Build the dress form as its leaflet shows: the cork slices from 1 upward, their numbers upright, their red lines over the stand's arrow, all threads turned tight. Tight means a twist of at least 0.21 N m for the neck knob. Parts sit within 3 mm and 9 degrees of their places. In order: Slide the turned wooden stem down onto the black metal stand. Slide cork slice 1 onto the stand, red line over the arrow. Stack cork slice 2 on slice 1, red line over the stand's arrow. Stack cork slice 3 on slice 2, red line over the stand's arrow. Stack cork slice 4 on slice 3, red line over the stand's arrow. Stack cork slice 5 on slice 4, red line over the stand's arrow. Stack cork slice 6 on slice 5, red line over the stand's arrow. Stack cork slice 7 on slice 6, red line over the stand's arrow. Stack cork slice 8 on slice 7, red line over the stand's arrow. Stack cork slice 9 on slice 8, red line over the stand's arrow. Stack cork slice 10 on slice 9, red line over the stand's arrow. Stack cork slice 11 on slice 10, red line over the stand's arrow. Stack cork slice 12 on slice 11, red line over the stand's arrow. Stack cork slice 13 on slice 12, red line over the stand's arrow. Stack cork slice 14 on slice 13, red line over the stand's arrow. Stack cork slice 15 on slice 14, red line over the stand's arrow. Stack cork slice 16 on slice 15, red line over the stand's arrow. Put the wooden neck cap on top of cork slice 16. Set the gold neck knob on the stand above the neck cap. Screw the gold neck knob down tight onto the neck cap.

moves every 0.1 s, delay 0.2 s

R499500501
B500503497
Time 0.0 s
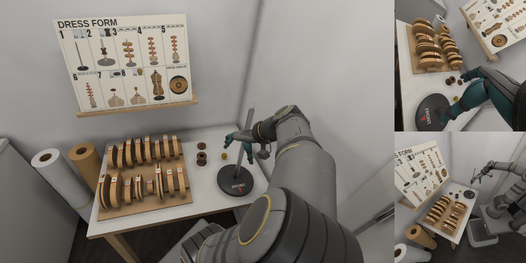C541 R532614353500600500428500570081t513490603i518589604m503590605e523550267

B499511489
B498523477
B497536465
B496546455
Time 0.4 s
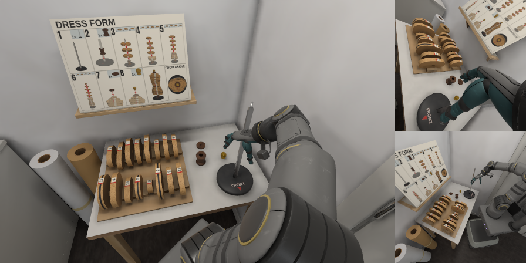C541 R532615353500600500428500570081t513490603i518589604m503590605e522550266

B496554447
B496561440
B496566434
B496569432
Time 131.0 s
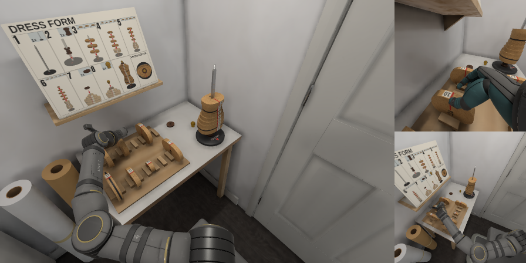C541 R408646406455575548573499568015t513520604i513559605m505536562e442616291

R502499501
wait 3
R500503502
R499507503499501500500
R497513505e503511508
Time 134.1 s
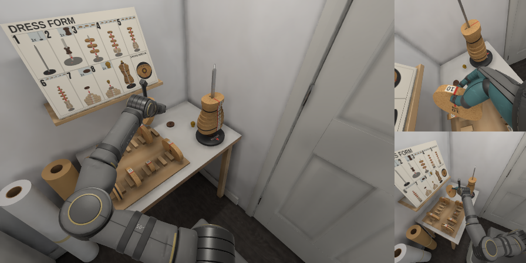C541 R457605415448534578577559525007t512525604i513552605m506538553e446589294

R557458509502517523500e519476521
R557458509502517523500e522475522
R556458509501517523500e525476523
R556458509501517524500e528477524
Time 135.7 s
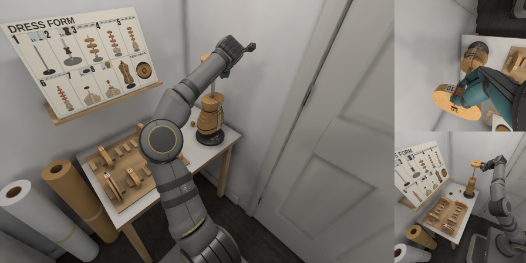C541 R523569429500500600500600500007t513525604i513552605m506538553e479570321

hold
hold
R499500500
hold
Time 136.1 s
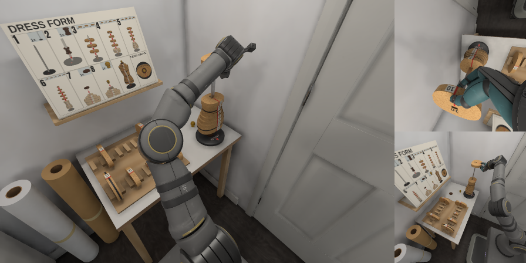C541 R523569429500500600500600500007t513525604i513552605m506538553e479570321

hold
R499499500
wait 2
R500504499500500503500
R499510499500501504500
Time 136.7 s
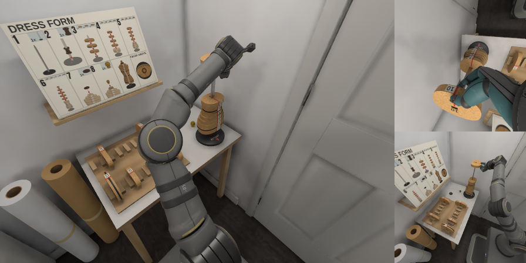C541 R523569429500500600500600500007t513525604i513552605m506538553e478570321

R499516499500501504500
R499519500
R500519500t503514496i501487496
R500517500t503511497i501490497
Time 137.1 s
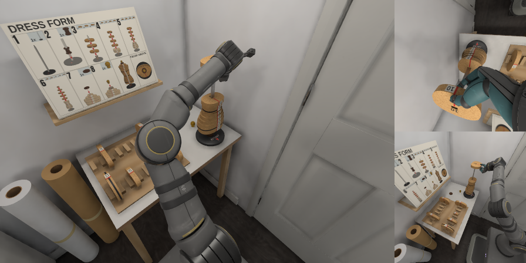C541 R523574428501500600496600500007t513525604i513552605m506538553e477570320

R500514500t501504499i501497499
R501510500499499500500t499499500i501500500
R502508500499494500500t499498500i500501500
R503507499500489500500t500498500i500501500
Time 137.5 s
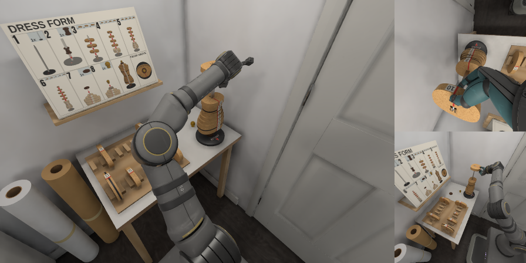C541 R523580428500500600496600500009t513524605i513554606m506538553e476570320

R503511499500490500500t500498500i500502500e508498503
R501518499500494500500t500495500i500506500m500500501e501502503
R500533500500497500500i500506500m500499505e496506504
R500546500500497500500m500500505e495507504
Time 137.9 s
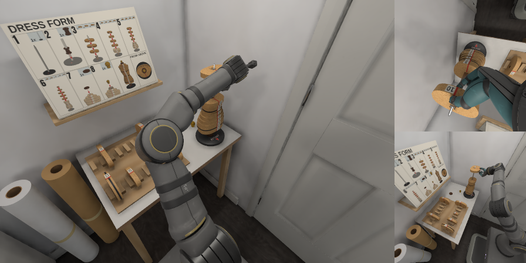C541 R523584428490500599496600499014t513521605i513557606m506538553e478569321

R500554500500497500500m500500505e496509506
R500552500500497500500i499500499m500500505e497510507
R500539500e498509507
R500525500
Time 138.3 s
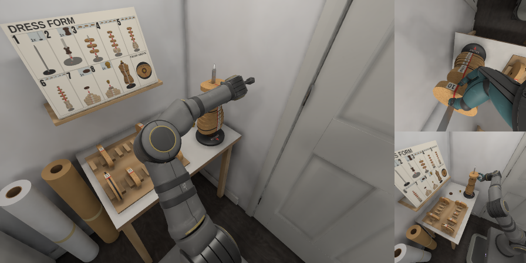C541 R523602428486500599496600499019t513518605i513561606m506537560e476572323

R500511500
hold
R500501500
Ri500501501
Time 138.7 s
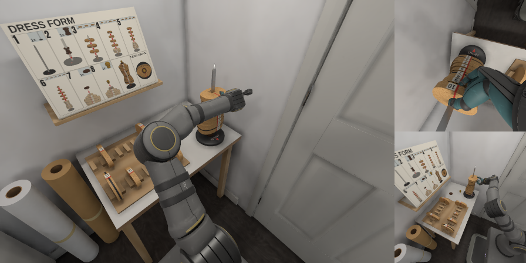C541 R523608428485500599496600499018t513518605i512560605m506537562e476574324

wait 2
R500501500
R501502499
R503504497i500502500
R504504496i500503500
R505502494
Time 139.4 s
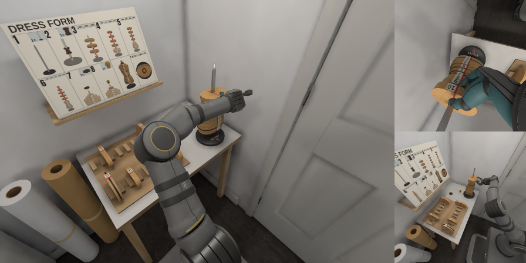C541 R524609427485500599496600499018t513518605i513560606m506537562e476574324

R505500492500499500500t500501500i500498500
R505500487499498498500t501506499i501493499
R502502483499496495500t500510498i501488498m500500498
R491505480498491489500t500501500i500499500m500500501
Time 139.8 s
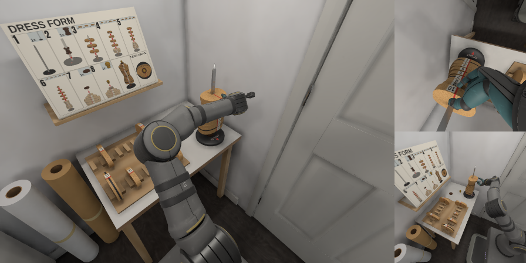C541 R526610424484501599496600499016t513519604i513560605m506537562e476573323

R477507478497486483500t499497501e480500485
R466509477497483479500t500495501e472503480
R460510475497482477500e469505475
R456510473497481477500e467506469
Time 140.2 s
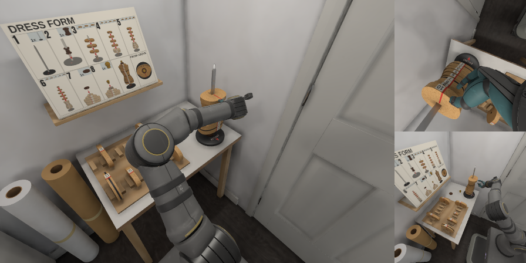C541 R519612416471507595515599497014t513521605i513558605m506537562e470572318

R452510471496481477500e465509464
R447511469496481476500e465512459
R444512467496481476500e465515453
R442512465496481477500e467519448
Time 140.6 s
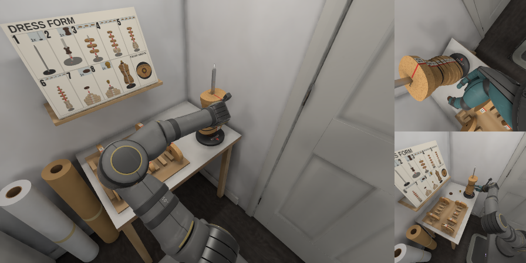C541 R502617405454522586544590500016t513519604i513558605m506537563e458575305

R440512464496481477500e470524445
R439512463496481477500e475527443
R439512463496481477500e481530443
R440512464496481477500
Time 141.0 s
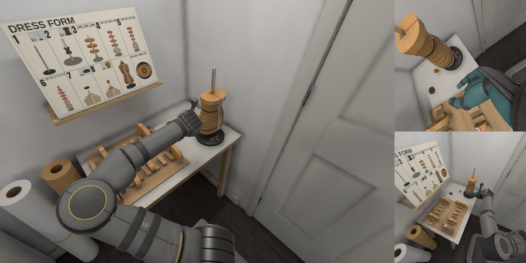C541 R480622391444541572567573510016t513519604i513558605m506537563e447583286

R440512465496481477500
R442512467496481477500
R443512468496481477500e500529461
R446512470496481476500e501530468
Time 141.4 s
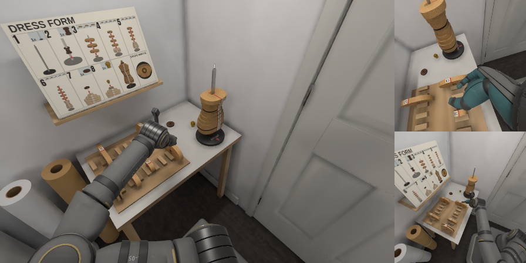C541 R458626378444561556582552525016t513519604i513558605m506537563e444594267

R447512471496481476500
R449512472496481477500
R449512472496481477500
R449512471496481477500
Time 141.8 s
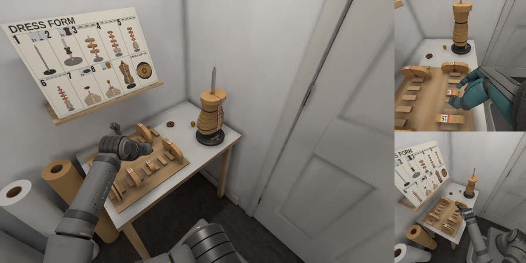C541 R439632366454579541586527544016t513519604i513558605m506537563e445604256

R450513472497482478500e502517492
R454515475497483480500
R462518480497486483500
R475519488498491489500
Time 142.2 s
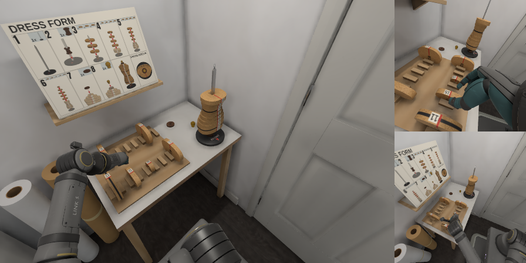C541 R422637355470591529578506562016t513519604i513558605m506537563e447610252

R488518496
R497512501
hold
R501501501
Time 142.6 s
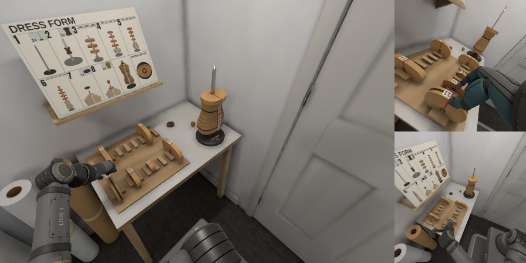C541 R415644352478594526573499568016t513519604i513558605m506537563e446612252

hold
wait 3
R501499502499499500500
hold
hold
